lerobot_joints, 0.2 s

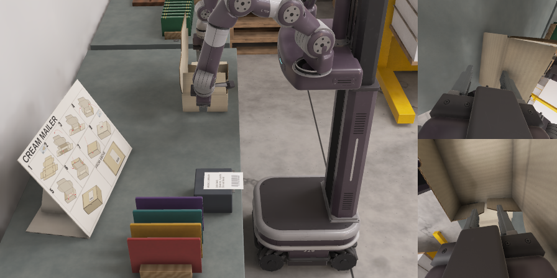R joints -9 26 31 97 0 25 -80, 424 -128 82, 0 0 -100, 100 -1 0, 43. L joints 17 43 15 105 61 47 -74, 427 152 85, 5 -65 -76, -7 -76 65, 64. Torso joints 711. Base. Camera 357 1808 1103, 3 -81 -58, -100 -1 -3
{"right_j1.pos": -9.4, "right_j2.pos": 25.9, "right_j3.pos": 31.1, "right_j4.pos": 97.5, "right_j5.pos": -0.2, "right_j6.pos": 25.4, "right_j7.pos": -80.0, "right_grip.pos": 45, "left_j1.pos": 16.8, "left_j2.pos": 43.0, "left_j3.pos": 15.4, "left_j4.pos": 104.9, "left_j5.pos": 60.8, "left_j6.pos": 46.7, "left_j7.pos": -74.3, "left_grip.pos": 68, "t1.pos": 711.1, "forward.pos": 0.0, "left.pos": 0.0, "turn_left.pos": 0.0}

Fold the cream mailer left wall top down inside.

{"right_j1.pos": -9.1, "right_j2.pos": 26.9, "right_j3.pos": 31.3, "right_j4.pos": 97.0, "right_j5.pos": 0.5, "right_j6.pos": 25.1, "right_j7.pos": -80.9, "right_grip.pos": 47, "left_j1.pos": 12.6, "left_j2.pos": 44.4, "left_j3.pos": 14.7, "left_j4.pos": 103.8, "left_j5.pos": 61.1, "left_j6.pos": 49.0, "left_j7.pos": -68.2, "left_grip.pos": 68, "t1.pos": 710.6, "forward.pos": 0.0, "left.pos": 0.0, "turn_left.pos": 0.0}
